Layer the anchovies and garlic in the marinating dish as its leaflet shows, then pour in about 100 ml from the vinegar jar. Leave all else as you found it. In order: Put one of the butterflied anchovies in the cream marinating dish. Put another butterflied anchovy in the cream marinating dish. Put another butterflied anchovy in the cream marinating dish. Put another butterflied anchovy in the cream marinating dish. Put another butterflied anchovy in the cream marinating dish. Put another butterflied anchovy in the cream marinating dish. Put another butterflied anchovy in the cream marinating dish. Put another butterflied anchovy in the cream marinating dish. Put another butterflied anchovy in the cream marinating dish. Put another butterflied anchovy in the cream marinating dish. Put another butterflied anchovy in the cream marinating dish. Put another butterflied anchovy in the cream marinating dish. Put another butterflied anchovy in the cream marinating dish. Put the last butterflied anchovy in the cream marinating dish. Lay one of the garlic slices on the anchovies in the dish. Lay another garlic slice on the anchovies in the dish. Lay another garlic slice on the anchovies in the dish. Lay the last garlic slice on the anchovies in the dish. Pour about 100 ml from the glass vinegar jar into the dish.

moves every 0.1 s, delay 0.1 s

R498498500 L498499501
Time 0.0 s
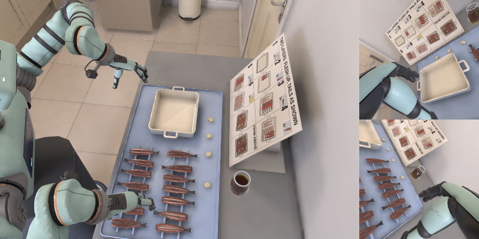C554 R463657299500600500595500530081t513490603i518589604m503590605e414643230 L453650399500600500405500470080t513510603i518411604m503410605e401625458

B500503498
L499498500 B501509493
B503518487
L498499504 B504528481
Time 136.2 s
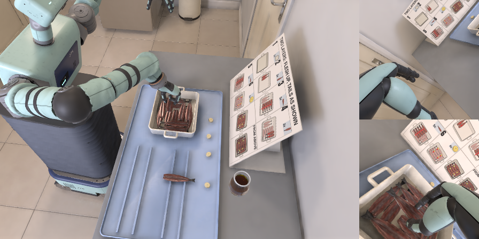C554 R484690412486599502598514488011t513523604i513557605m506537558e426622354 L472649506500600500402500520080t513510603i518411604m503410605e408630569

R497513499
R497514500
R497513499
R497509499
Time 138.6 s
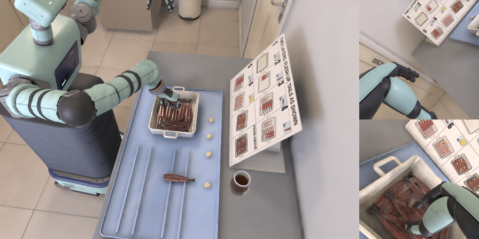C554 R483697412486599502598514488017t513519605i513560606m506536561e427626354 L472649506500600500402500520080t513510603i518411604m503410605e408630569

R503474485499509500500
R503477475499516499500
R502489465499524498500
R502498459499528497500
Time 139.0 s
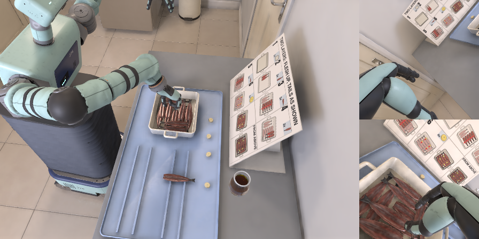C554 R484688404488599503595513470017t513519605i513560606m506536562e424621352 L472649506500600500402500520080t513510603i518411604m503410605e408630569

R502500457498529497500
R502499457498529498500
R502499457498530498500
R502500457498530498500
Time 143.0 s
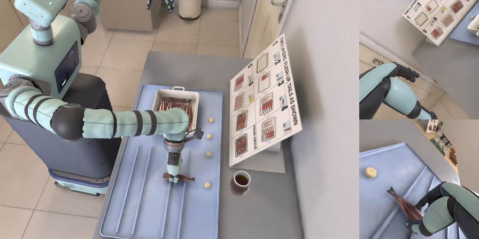C554 R490698340500600500486500401012t513522604i513557605m506536559e424628346 L472649506500600500402500520080t513510603i518411604m503410605e408630569

R498466516500489500500
R498481531500479501500
R499493540500473501500
R499497542500471500500
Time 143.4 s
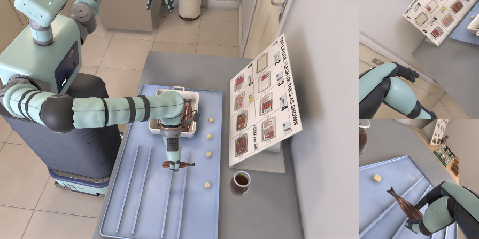C554 R490687348500600499504499400012t513522604i513557605m506536558e421621347 L471649506500600500402500520080t513510603i518411604m503410605e408630569

R498499542501470500500
R498499542501470500500
R498499542501471500500
R498499542501471500500
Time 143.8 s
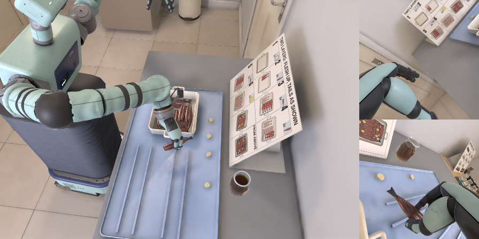C554 R490687367500600499548499412012t513522604i513557605m506536558e419618347 L472649506500600500402500520080t513510603i518411604m503410605e408630569

R499499542501471500500
R499499543501470500500
R498499542500470500500
R498499542500470500500
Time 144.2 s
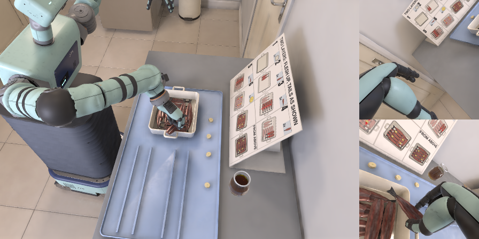C554 R489687386500600499581499442012t513522604i513557605m506536558e420618349 L472649506500600500402500520080t513510603i518411604m503410605e408630569

R499500542501472500500
R499501540501475500500
R499502533501482500500
R499504524501491500500
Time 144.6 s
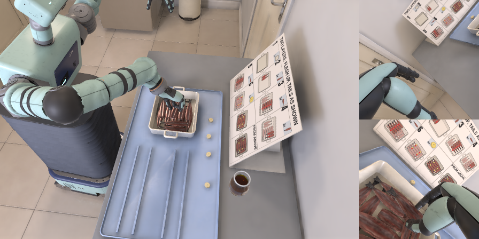C554 R489687406500600499599499484012t513522604i513557605m506536558e424620353 L472649506500600500402500520080t513510603i518411604m503410605e408630568

R498504514
hold
R499499500501500500500
hold
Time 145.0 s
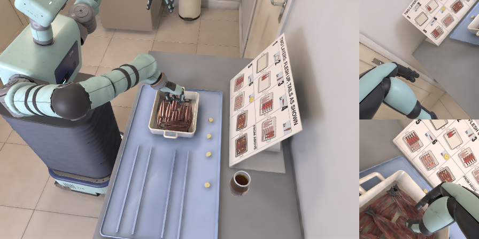C554 R489689412500600499599500488012t513522604i513557605m506536558e425621355 L472649506500600500402500520080t513510603i518411604m503410605e408630568

hold
R499501500
R499504500
R499508499
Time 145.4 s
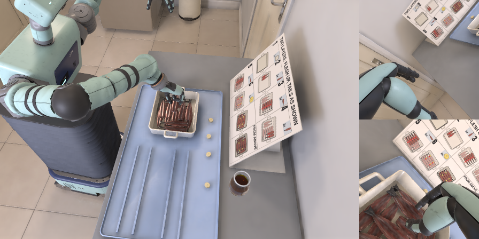C554 R489689412500600500599500488012t513522604i513557605m506536558e425621355 L472649506500600500402500520080t513510603i518411604m503410605e408630569

R499511499
R499513499
R499513499
R498509499
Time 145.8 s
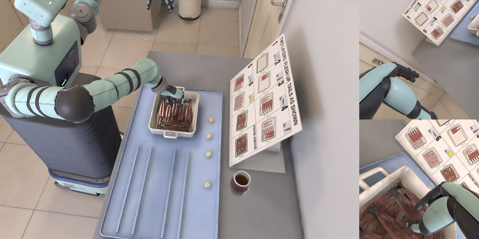C554 R489695412500600500599500488012t513522604i513557605m506536558e427624355 L472649506500600500402500520080t513510603i518411604m503410605e408630568

R498505500
R499502500
hold
hold
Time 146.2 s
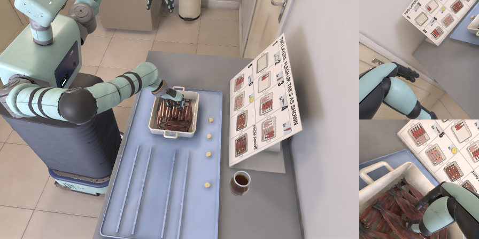C554 R489698412500600500599500488012t513522604i513557605m506536558e428625356 L472649506500600500402500520080t513510603i518411604m503410605e408630569

Rt499502499
Rt500501500i500499500
Rt500499500i500501500
Ri500502500
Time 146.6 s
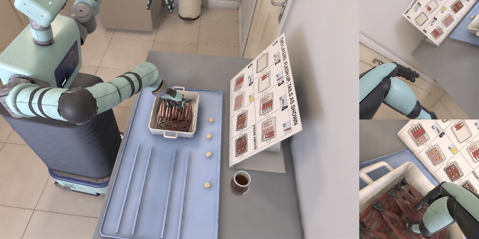C554 R489698412500600500599500488012t512522604i513557605m506536558e428625355 L472649506500600500402500520080t513510603i518411604m503410605e408630568

Rt500498500i500502500
Rt500497500i500503500
hold
hold
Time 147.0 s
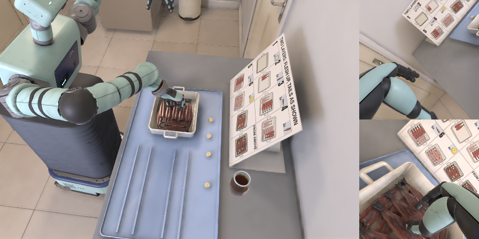C554 R489698412500600500599500488016t512520604i513559605m506536558e428625355 L472649506500600500402500520080t513510603i518411604m503410605e408630568

R498498499
R498494499i500501500
R499489499m500500501
R499482500i500499500m500500502
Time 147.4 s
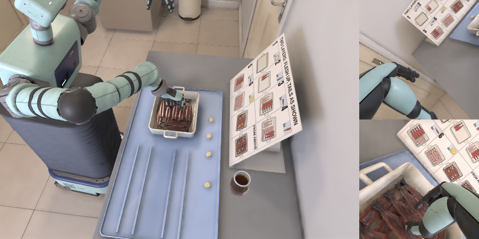C554 R489697412500600500599500488018t512518604i513561605m506536558e428625355 L472649506500600500402500520080t513510603i518411604m503410605e408630568

R498478500i500499500m500500503
R498480499
R499486499m499500502
hold
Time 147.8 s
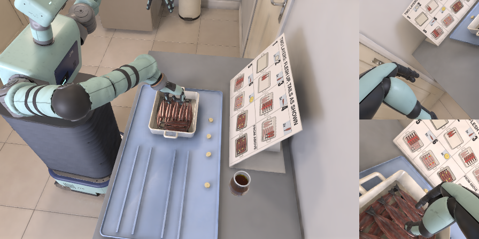C554 R489688412500600500599500488017t512518604i513560605m506536561e425620355 L471649506500600500402500520080t513510603i518411604m503410605e408630569

R499497499
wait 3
Rt501497501i500504501
Rt500488501i499514501
Rt500479501i500523500
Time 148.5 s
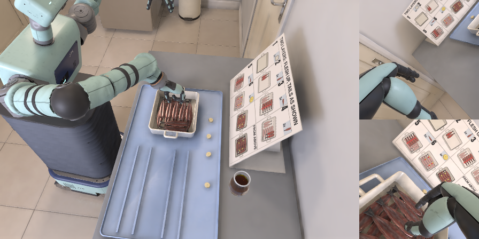C554 R489688412500600500599500488019t512518605i513561606m505536562e425620355 L472649506500600500402500520080t513510603i518411604m503410605e408630569

Rt500476498i500523497
Rt500482497i501515497
hold
hold
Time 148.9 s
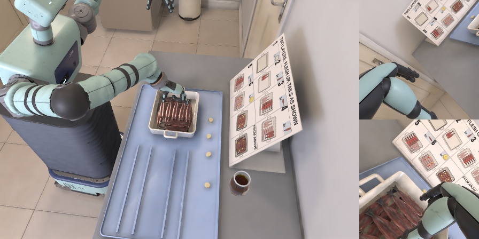C554 R489688412500600500599500488055t512494604i513586605m505536562e425620355 L472649506500600500402500520080t513510603i518411604m503410605e408630569

hold
hold
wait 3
R501499493500501500500t500505502i500498501
R504499485500503500500t501510499i500493501
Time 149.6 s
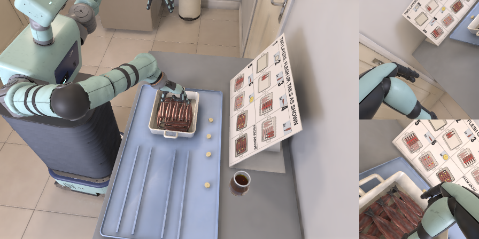C554 R489688412500600500599500488061t512490603i513589604m505536562e425620355 L472649506500600500402500520080t513510603i518411604m503410605e408630569

R508500473500506500500t501514494i500489496
R511501463500508499500t500513489i500488492
R513501456500509499500t500511488i500488487
R514501452500510500500t500511492i500490490
